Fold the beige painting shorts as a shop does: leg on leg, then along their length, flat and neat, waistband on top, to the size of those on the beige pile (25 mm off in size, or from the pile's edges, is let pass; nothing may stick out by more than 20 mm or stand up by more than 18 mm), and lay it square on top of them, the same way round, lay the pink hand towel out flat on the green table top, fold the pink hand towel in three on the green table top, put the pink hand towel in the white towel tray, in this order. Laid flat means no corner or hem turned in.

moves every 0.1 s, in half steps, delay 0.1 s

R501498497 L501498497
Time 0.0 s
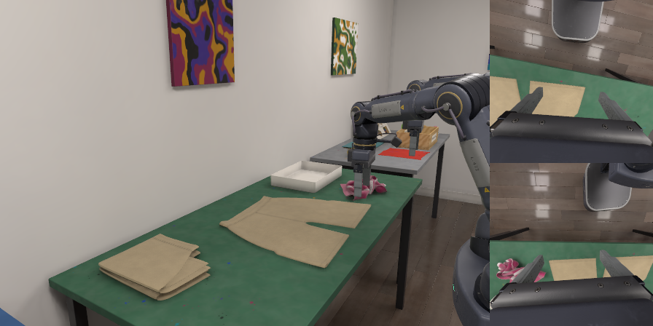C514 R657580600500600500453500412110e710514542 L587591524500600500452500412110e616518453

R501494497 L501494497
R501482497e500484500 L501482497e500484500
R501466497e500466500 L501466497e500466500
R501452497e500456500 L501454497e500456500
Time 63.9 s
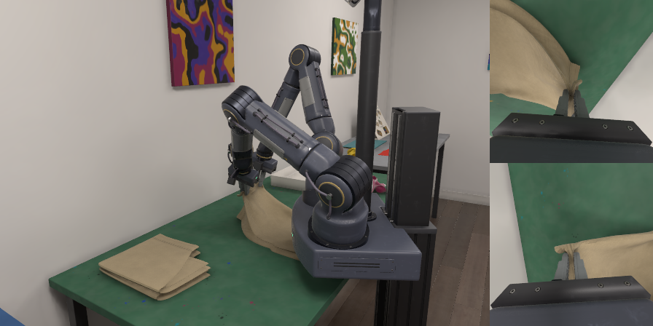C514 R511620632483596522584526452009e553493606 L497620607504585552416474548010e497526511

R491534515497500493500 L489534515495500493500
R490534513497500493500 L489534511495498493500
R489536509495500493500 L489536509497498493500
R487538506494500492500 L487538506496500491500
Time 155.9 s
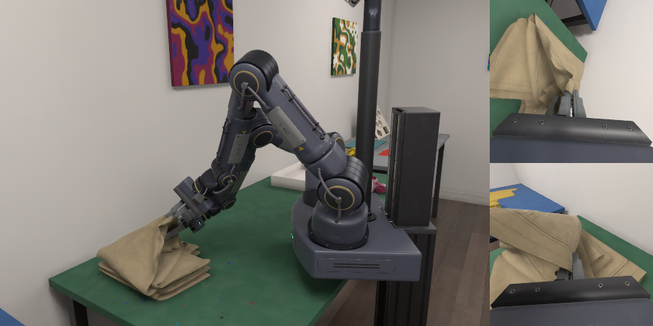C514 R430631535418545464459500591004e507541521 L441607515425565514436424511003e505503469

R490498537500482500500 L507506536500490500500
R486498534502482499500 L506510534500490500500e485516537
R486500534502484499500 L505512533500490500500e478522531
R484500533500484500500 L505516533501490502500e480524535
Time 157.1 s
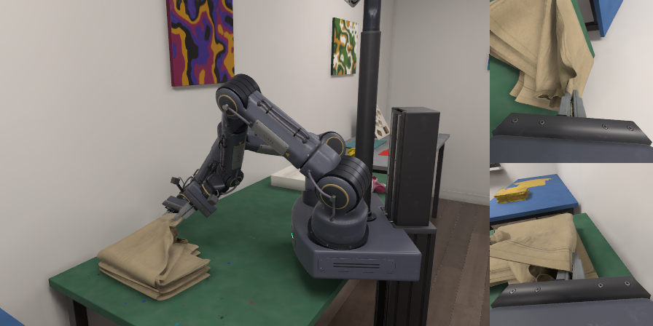C514 R420633556438547437429500570004e489552547 L441618536424565495436424496003e495518494

R482506523501484502500 L499522522500488500500e485536526
R482506519501486502500 L499520518500490500500
R485506515500488500500 L499516513501492502500
R490504513498492501500 L501510508501492502500e490522513
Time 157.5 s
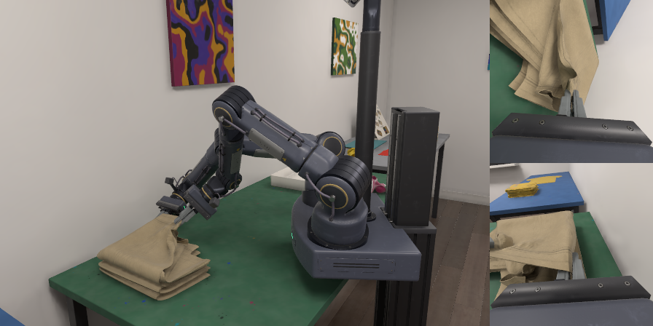C514 R415635561448547429419499559004e486558555 L440624542425565487436424490004e493525501

R493500509498494501500 L503506503e490518502
L504502498e492510497
Le497504497
hold
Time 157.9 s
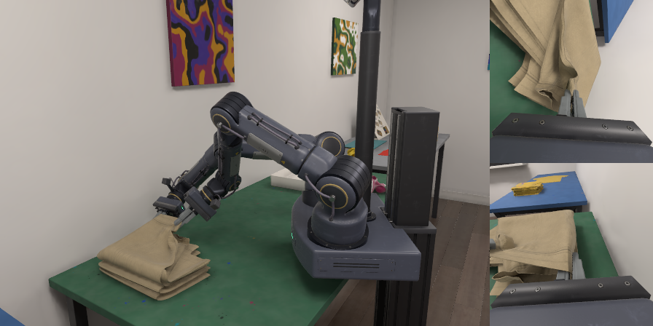C514 R414636562451547426416500555004e485561559 L440626544425564485437423487004e491528502

hold
L501500493499496498500
R499498503 L501502491499494498500
L498506490500490500500
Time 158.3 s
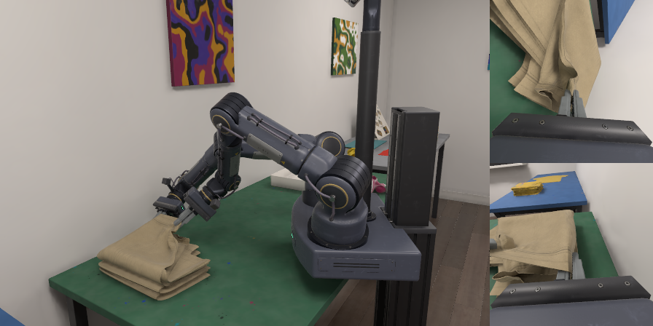C514 R414636562451547426417500555004e485561559 L439626544425565483437424486004e491529502

R500498500 L496508486500486500500
R500500500498502501500 L496510485500482500500
R500500500 L496514485500482500500e487528506
R500502500498500501500 L496516486500480500500e485534506
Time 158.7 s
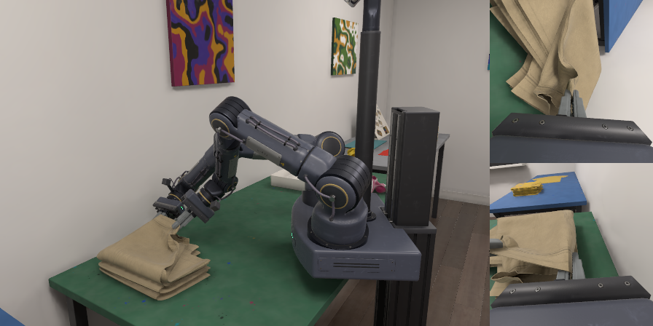C514 R413636562451547427417500556004e485561559 L438628542428565476439424479004e490531504

R500502500 L496516486500480500500
R500502500496500502500 L500518489500480500500
R500502500 L502518490500478500500
R500502500496500502500 L505520491498478501500
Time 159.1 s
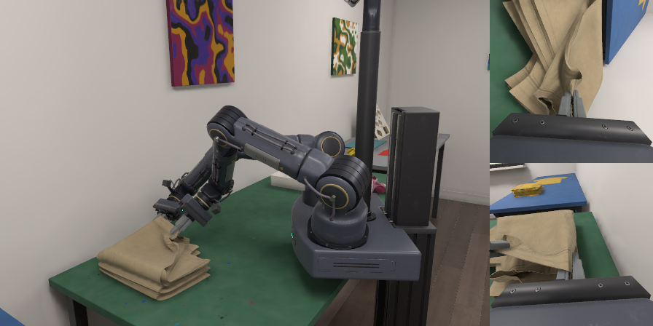C514 R413637562451546426417500555004e485562560 L437632541432565467442424471004e488538506

R499504503496500502500 L505522491498480501500
R499504503496502502500 L506522489500482500500
R499502503496502502500 L508520488500484500500
R499502503 L508516488499486498500
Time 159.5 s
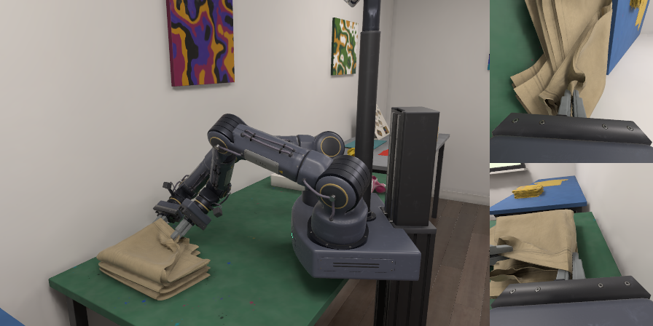C514 R413639561450543425417500555004e484564561 L438637540437564456448424463004e488544510

R500500504 L506512489499490498500
hold
hold
L504502489497498499500
hold
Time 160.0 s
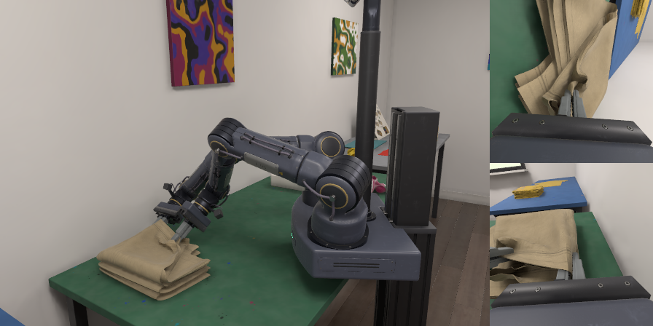C514 R413640561450543425417500555004e484565561 L438639540440565454449424460004e488547512

hold
hold
hold
Le487516486
Le479526476
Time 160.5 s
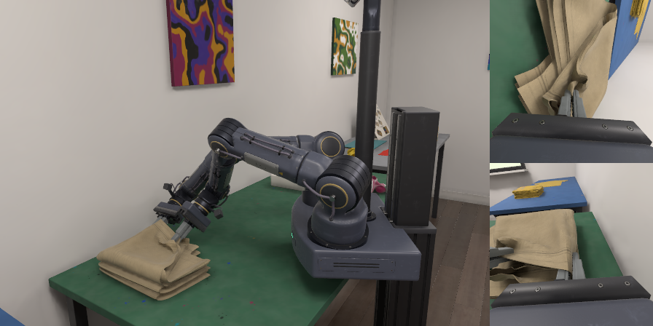C514 R413640561450543425417500555004e484565561 L438639540439564453450423460004e488547512

L504502489e482522479
R498494505498500501500 L505502491e489518489
L507504495e495514498
R501496506 L509506496497496499500e500512504
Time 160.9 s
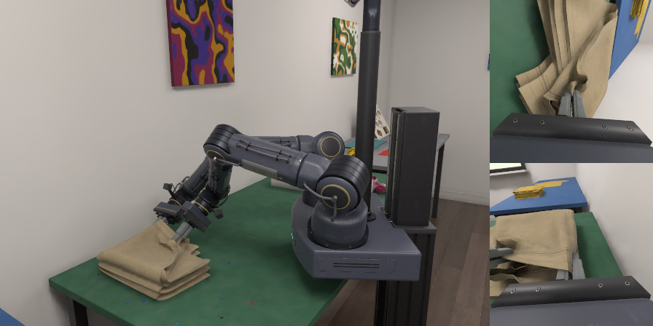C514 R413640561450542424417500555004e484565562 L438639540440565453449424460004e485550508

L510508498e502512510
R500498504499502503500 L512510502497496499500
R500498504497500503500 L512510503497496499500
L511508504499496498500
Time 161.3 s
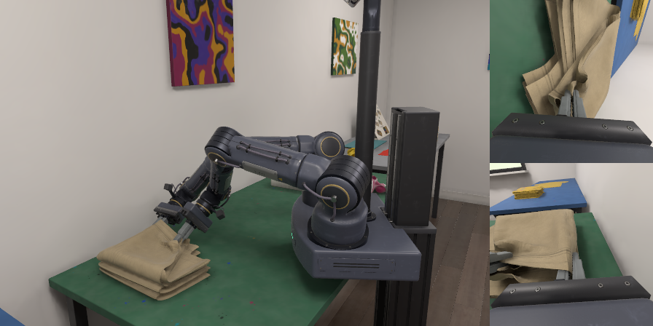C514 R413640562449542424417499555004e484565562 L439640541440564452450423460004e485552510

R500498504 L511508506499496498500
R500498504498502501500 L511508506
R502498504 L512508508
L512508508
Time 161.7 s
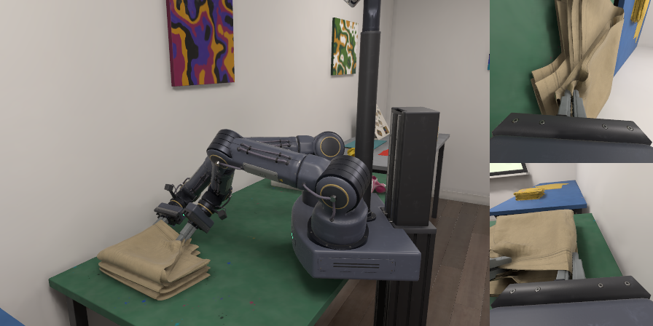C514 R413641562449540424417499555004e484566563 L441642544441564450451423459004e486555513

R501500502498500501500 L511508511e501518506
L511508511e496524500
L511508511e494524496
L510510509e495522498
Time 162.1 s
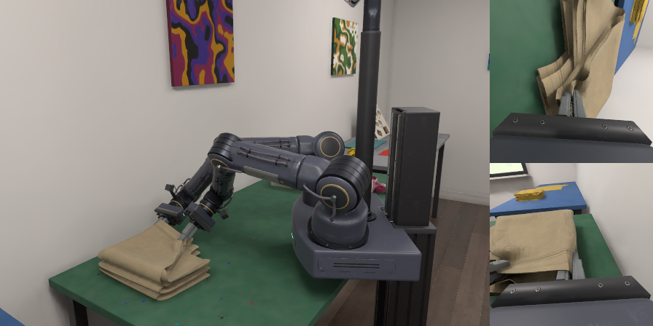C514 R414641562449539423417499555004e484567564 L442642546441563449452422459003e487557514

R502498499498500501500 L509510507e497514499
Le497512497
hold
hold
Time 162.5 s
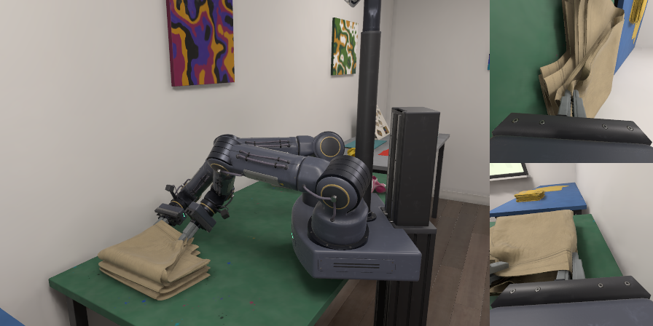C514 R414641563449538423417499555004e484567564 L443642547441563449452422459003e486560514

hold
hold
R501498497
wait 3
R500500500499500498504 L509508505
L509508505505504496500e492512491
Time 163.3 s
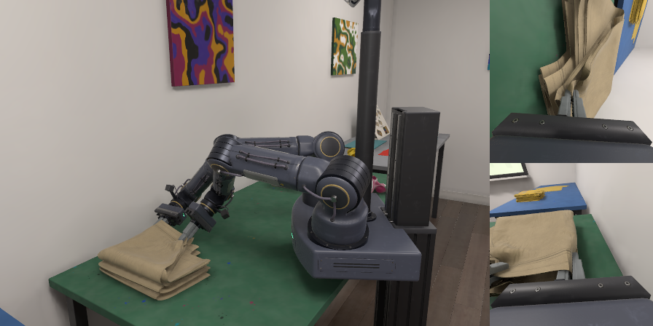C514 R413641562449538423417500555004e484567564 L443642547441563449452422460003e486560514

R500498500 L507508506e488518481
Le488524481
R500498500500500500505 L505506502e488526483
L506506504e493518488
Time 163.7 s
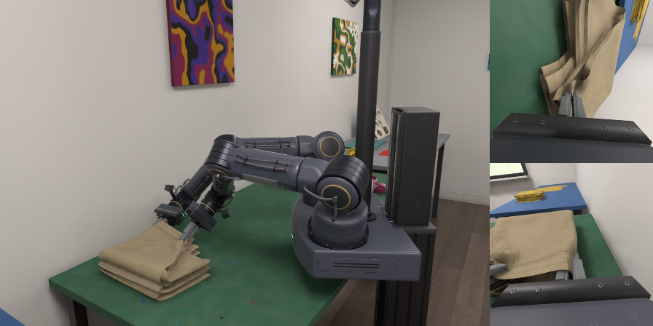C514 R413641562449538423417500555006e484567564 L443642547441564450451423459003e484563511

R500500500502500499500 L506504504503502497500e498502494
Le498502496
Le494518492
R501496497500500500505 Le490528482
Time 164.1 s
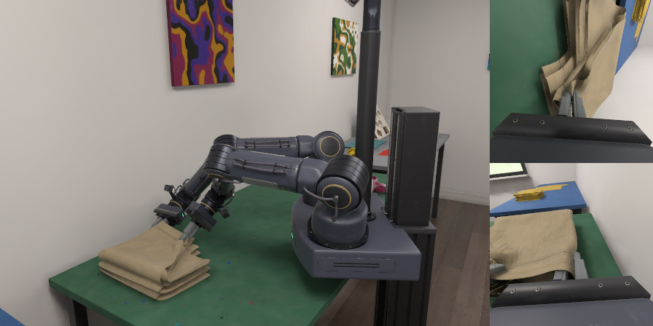C514 R413641563449539423417500555011e484567564 L443642548441564450451423459003e483564510

R499498498 L505502502
L506500504503504497500
L508500503503502497500
R502498499 L509500501
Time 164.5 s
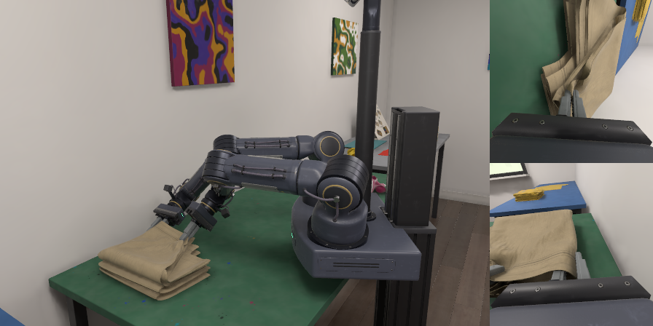C514 R412641563449539423417500555016e484567564 L443642548442565451450424459003e482567508

L511500500502498499500
L513500499502496499500e499508498
L512498497500496500500
L512498497500496500500
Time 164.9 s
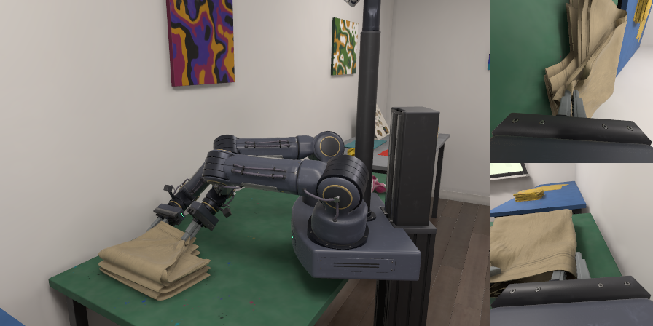C514 R413641563449539423417500555016e484567564 L445642548443566451450425457003e482567507

L512500497502496499500
L513500499502494499500
L513500499500494500500
L515500500500494500500
